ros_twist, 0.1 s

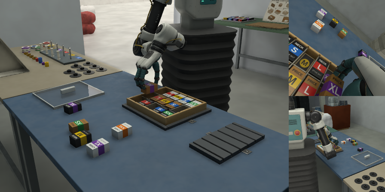R 279 -376 88, 0 0 -100, 33 -94 0, 55, tips 15 9 124, 24 79 125, 7 80 125, -10 43 56, -22 42 51. Base. Camera 1361 -738 499, -88 28 -38, 31 95 -2

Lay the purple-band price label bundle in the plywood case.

twist: {linear: {x: -0.004, y: 0.015, z: 0.000}, angular: {x: 0.00, y: 0.00, z: 0.00}}
gripper: {position: 0.041}
thumb: {thumb_x: 0.000, thumb_y: 0.000, thumb_z: 0.000}
index: {index_x: 0.000, index_y: 0.000, index_z: 0.000}
middle: {middle_x: 0.000, middle_y: 0.000, middle_z: 0.000}
ring: {ring_x: 0.000, ring_y: 0.000, ring_z: 0.000}
little: {little_x: 0.000, little_y: 0.000, little_z: 0.000}
cmd_vel: {linear: {x: 0.000, y: 0.000}, angular: {z: 0.00}}
